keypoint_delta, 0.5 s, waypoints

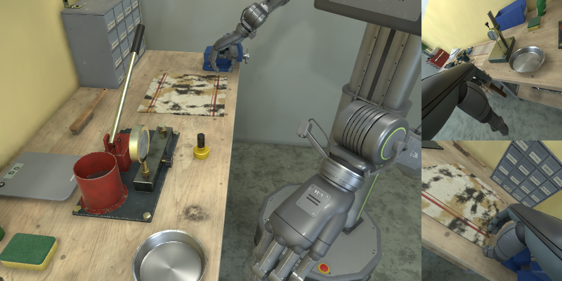R 57 573 1241, -2 100 0, -100 -2 7, 40, tips 18 27 148, 28 84 149, 8 84 149, -12 48 78, -26 47 71. L 127 479 302, 0 100 0, 78 0 62, 114, tips 18 13 147, 25 -124 148, 5 -124 149, -15 -125 145, -33 -123 122. Camera 619, 0 61 79, 100 0 0

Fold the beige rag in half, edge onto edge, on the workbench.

R500530496505501500496501501t500500500i500501500m500500500r500500500l500500500 L501500500499500499499500499
